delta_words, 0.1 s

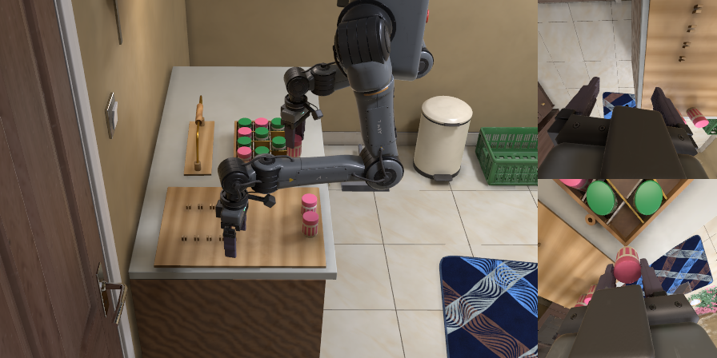R 88 1261 1803, 0 100 -1, 56 1 83, 45. L -79 1243 1328, 0 100 0, 21 0 98, 94. Base. Camera 2253, 0 62 79, 100 -1 0

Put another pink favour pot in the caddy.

R left 16 up 7 away 48 tipaway 1 cw 3 close 4 L right 0 B500500500
